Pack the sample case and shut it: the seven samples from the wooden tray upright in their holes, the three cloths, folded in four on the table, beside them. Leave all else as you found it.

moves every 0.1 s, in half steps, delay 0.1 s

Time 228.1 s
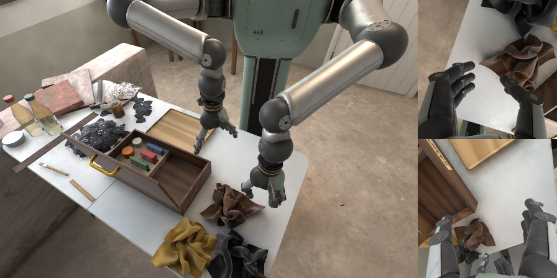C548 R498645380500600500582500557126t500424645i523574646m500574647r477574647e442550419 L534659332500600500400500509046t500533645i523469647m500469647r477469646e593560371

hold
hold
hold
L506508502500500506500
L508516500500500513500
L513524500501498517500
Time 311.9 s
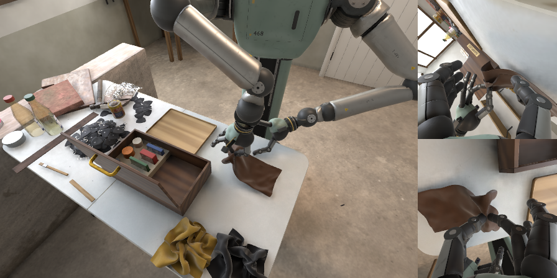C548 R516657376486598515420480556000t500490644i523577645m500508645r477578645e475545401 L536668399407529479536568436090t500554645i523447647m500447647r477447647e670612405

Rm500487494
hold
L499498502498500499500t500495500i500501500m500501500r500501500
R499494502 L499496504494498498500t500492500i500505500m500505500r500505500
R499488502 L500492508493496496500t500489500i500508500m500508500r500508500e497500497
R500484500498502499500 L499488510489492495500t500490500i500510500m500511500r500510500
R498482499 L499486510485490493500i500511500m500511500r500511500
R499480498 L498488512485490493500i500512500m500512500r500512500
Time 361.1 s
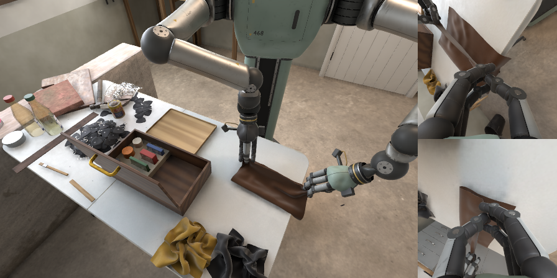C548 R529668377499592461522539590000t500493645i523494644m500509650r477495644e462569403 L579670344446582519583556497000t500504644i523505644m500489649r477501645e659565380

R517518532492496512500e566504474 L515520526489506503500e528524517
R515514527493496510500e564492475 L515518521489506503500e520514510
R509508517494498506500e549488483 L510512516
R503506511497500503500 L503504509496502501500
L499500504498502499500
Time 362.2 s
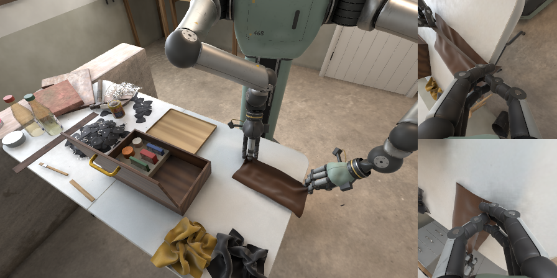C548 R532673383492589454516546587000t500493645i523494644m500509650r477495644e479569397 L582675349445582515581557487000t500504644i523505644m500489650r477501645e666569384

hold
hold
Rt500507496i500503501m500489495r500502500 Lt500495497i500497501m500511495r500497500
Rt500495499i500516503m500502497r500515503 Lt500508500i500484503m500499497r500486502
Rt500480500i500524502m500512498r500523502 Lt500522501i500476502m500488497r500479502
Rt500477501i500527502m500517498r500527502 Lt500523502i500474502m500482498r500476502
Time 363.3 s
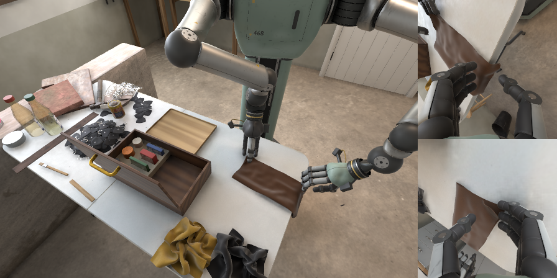C548 R532672383492589454516546587042t500469645i523528647m500529646r477528647e479569397 L582675349445582515581557487042t500531645i523472647m500471647r477472647e666569384

Lr500499500
hold
R499496504e503488497
R500494508e513478498 L500498500
R499492510e514476494 L505496497
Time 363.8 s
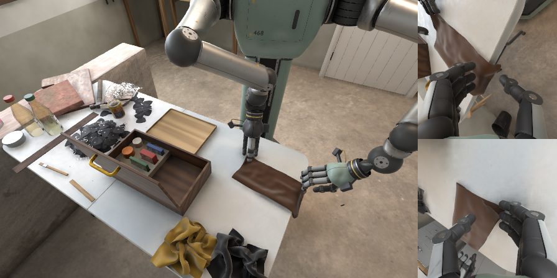C548 R532672383492589454516546587044t500469645i523529647m500530646r477530647e480568397 L582675349445582515581557487043t500531645i523470647m500471647r477471647e666569384

R502494515e514486496 L512496495
R502494520 L516494490
R497486524501500496500 L516496490
R486468527501500490500 L516494488499502502500
R472454525502502486500 L516496488501504504500
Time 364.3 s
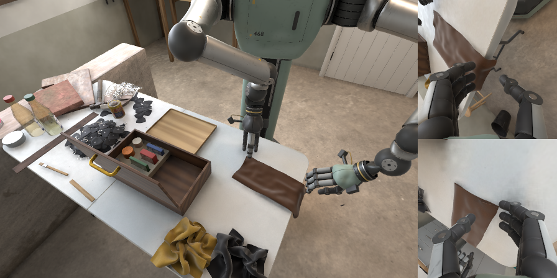C548 R532669388494589455517546587044t500469645i523529647m500530646r477530647e483564396 L586674346444582515581557487043t500531645i523470647m500471647r477471647e667569384

R465446521504502480500 L517498484502508507500
R460444515505502476500e359482564 L516500482502510507500
R455448511505502476500e351488586 L512498481500512506500
R451452510505502476500 L510496482500512508500
R450452508504502474500 L507498483502512509500
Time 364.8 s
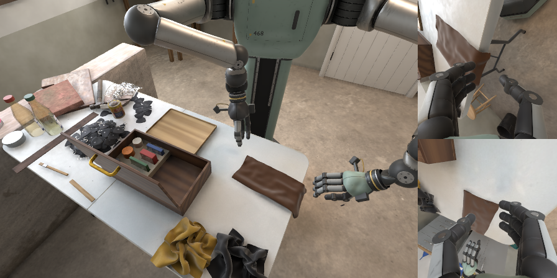C548 R522656392510591459527538589044t500469645i523530647m500530646r477530647e453557409 L590674341441578521576562481043t500531645i523470647m500471647r477471647e664569383

R446454505504502474500 L503498482503512511500
R441456501504502474500 L499498483503514511500
R439458500505502476500 L495500482501514511500
R439460502505502476500 L492498479501516511500
R440464505506502475500 L492500477501516511500
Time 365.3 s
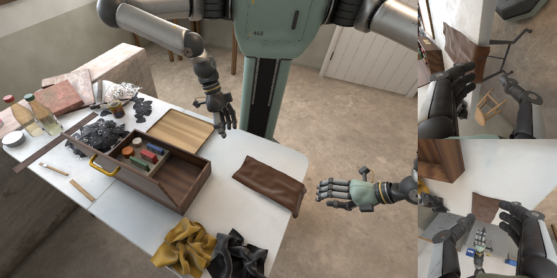C548 R508644393530588463536526590044t500469645i523530647m500530646r477530647e422558445 L590674336436571530566570473043t500531645i523470647m500471647r477471647e657572379

R439468507506502475500 L490500476503514511500
R443470510504502478500 L489500480501512511500
R443472514503502482500 L490500486500510508500
R442472518502502486500 L494500492501506504500
R442472518502502488500 L499498498
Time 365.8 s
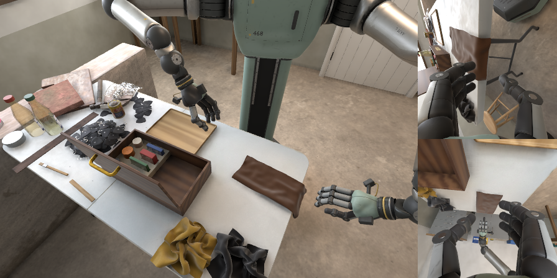C548 R492636395547581466542514590044t500469645i523530647m500530646r477530647e414563476 L587674330434565539556576467043t500531645i523470647m500471647r477471647e644578374

R446474519504502487500
R444476521504502487500
R442476520502500488500
R441478522502500488500
R441480524504502487500
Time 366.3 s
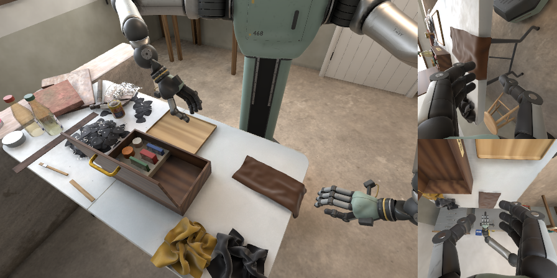C548 R477629400557576467544506590044t500469645i523530647m500530646r477530647e415567495 L587674330434564539555576467043t500531645i523470647m500471647r477471647e643578373

R442482526504502487500
R441482528504500487500
R441484528502500488500e504516520
R446488526501500490500e507512517
R458490521502500492500e503506505
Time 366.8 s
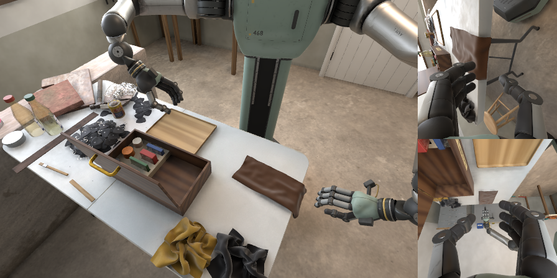C548 R460624406565569468545498589044t500469645i523530647m500530646r477530647e417571506 L587674330434564539556576467043t500531645i523470647m500471647r477471647e643578373

R476496518504500495500e499498502
R492494506e501494498
Re500500494
R502498501500500500500
hold
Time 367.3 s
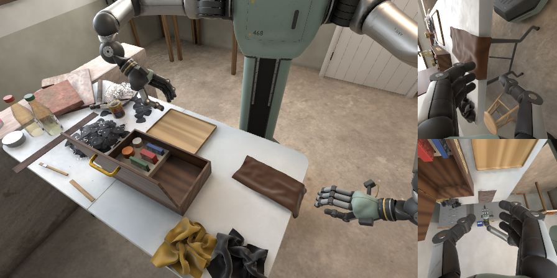C548 R456623409568567469545495589044t500469645i523530647m500530646r477530647e418571507 L587674330434564539556576467043t500531645i523470647m500471647r477471647e643578373

hold
hold
hold
R505498497 L506498502 B500500499
R508498494 L511498503 B500500496
R509498490500498500500 L517498505500498500500 B500500493
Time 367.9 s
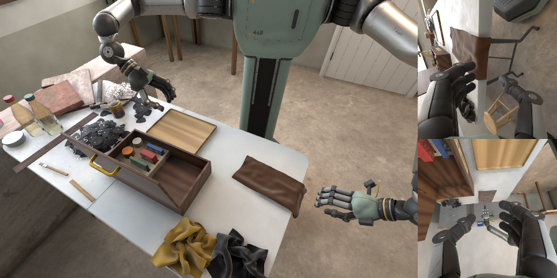C548 R456623408568567469545495589044t500469645i523530647m500530646r477530647e418571507 L588674330434565539555576467043t500531645i523470647m500471647r477471647e643578373

R512498489500496500500 L521498506500496500500 B500500491
R513498485500494500500 L527498506499494502500 B500500489
R517498480500494500500 L531498507499494502500 B500500486
R520498477500494500500 L538500507500494500500 B500500484
R522498475500492500500 L541498508500494500500 B500500482
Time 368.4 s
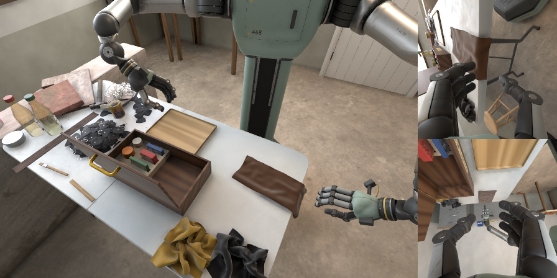C548 R456623408568567469545495589044t500469645i523530647m500530646r477530647e417569507 L588674330434564539555577467043t500531645i523470647m500471647r477471647e645577372

R523498472498492499500 L545498510500492500500 B500500480
R524498470498492499500 L547498510500492500500 B500500479
R526498470500492500500 L549500511500492500500 B500500478
R526498468499492502500 L551500511500490500500 B500500477
R527498466499490502500 L551498511500490500500 B500500477
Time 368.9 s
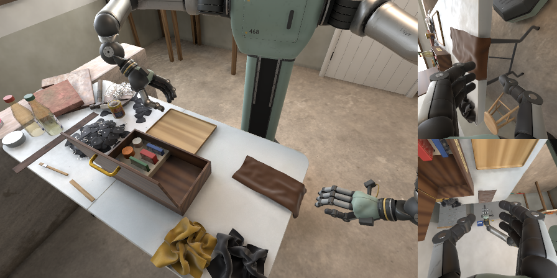C548 R456623408568567469545495589044t500469645i523530647m500530646r477530647e416565507 L588674330434564539555577467043t500531645i523470647m500471647r477471647e646576370

R527498466500490500500 L551498511500492500500 B500500477
R524498468500492500500 L552498509500492500500 B500500477
R524498470498492499500 L547498510500490500500 B500500478
R523498472498492499500 L547498510500490500500 B500500479
R523498472500492500500 L545498510500492500500 B500500480
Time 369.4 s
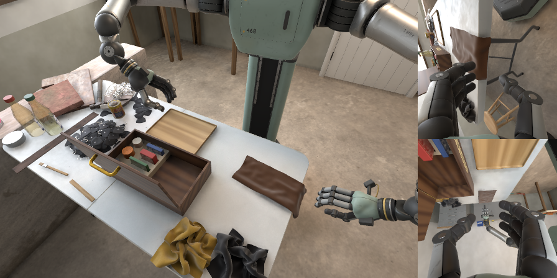C548 R456623408568567469545495589044t500469645i523530647m500530646r477530647e415561508 L588674330434564539555577467043t500531645i523470647m500471647r477471647e648574368

R520498475500494500500 L539498508500494500500 B500500481
R518498476500494500500 L535500509500494500500 B500500483
R517498480500494500500 L531500507500494500500 B500500486
R513498483500496500500 L527498506500496500500 B500500488
R510498488500496500500 L523498507500498500500 B500500490
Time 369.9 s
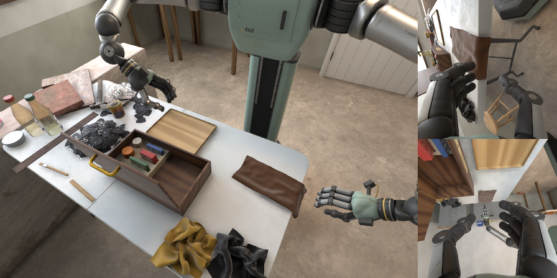C548 R456623408568567469545495589044t500469645i523530647m500530646r477530647e416559508 L588674330434564539555576467043t500531645i523470647m500471647r477471647e648573366

R509498492 L515498505500498500500 B500500492
R506500495 L510498503 B500500495
L503498503500498500500
L501498502
R501498502
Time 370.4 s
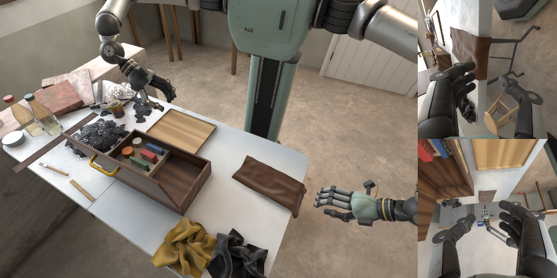C548 R456623409568567469546495589044t500469645i523530647m500530646r477530647e416559508 L587674330434564539555576467043t500531645i523470647m500471647r477471647e648573366

hold
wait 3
Re499506496 L501496502e500504500
R501496502e501512498 Le504508501
Re501518498 Le506512502
Re501522498 L499496502e508514502
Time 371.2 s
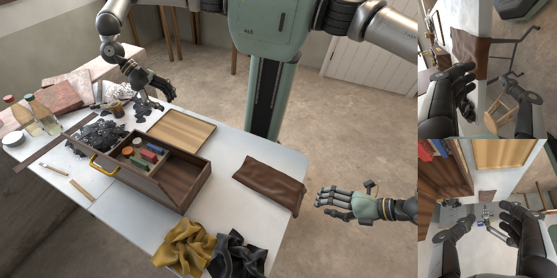C548 R456623409567567469546495589044t500469645i523530647m500530646r477530647e416560508 L588674330434564539555576467043t500531645i523470647m500471647r477471647e649574366

Re501524498 Le507514504
Re501526498 Le507518504
Re501526498 Le507518504
Re501526498 Le507520504
Re501528496 Le507522504
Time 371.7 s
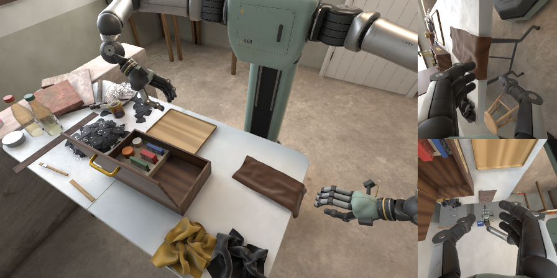C548 R456623409567567469546495589044t500469645i523530647m500530646r477530647e416567509 L587674330434565539556576467043t500531645i523470647m500471647r477471647e652578368

Re501528496 Le507522504
Re501528496 L501498502e507522504
Re502526494 Le505522504
R501500502e500520494 Le501518502
Re500514494 L499498502e500514500
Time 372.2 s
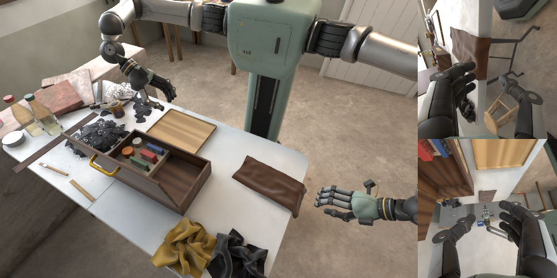C548 R456623409567567469546495589044t500469645i523530647m500530646r477530647e417575510 L588674330434564539555576467043t500531645i523470647m500471647r477471647e655584370

Re499508496 Le498510499
hold
hold
hold
hold
L499506504503500505500t500502500i500498500m500498500r500498500
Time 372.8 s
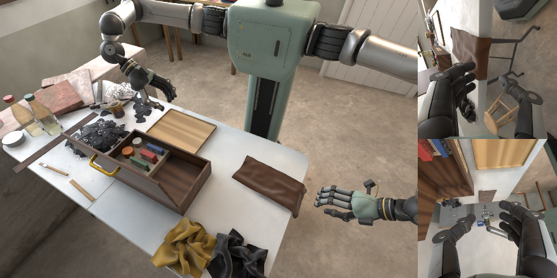C548 R456623409567567469546495589044t500469645i523530647m500530646r477530647e417577509 L587674330434564539555576467043t500531645i523470647m500471647r477471647e656586370

L496510505504500507500t500505500i500495500m500494500r500494500
L494518506507500512500t500508500i500492500m500492500r500492500
L491520508510500516500r500493500e488538492
L491522508511500518500e486546492
L491520508509500517500e488538492
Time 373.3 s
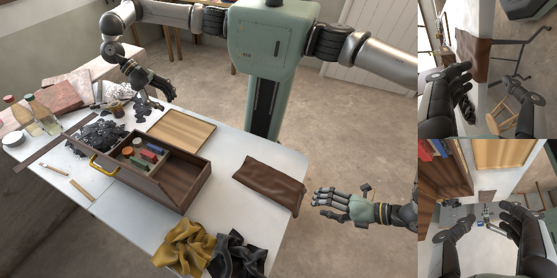C548 R456623409567567469546495589044t500469645i523530647m500530646r477530647e417577509 L586678332428555543547584472057t500538645i523463647m500463647r477463647e654591369

L488520511509500517500e487536494
L486518512509500517500
L484514512510500516500
L481510513510500516500
L481508515509500517500
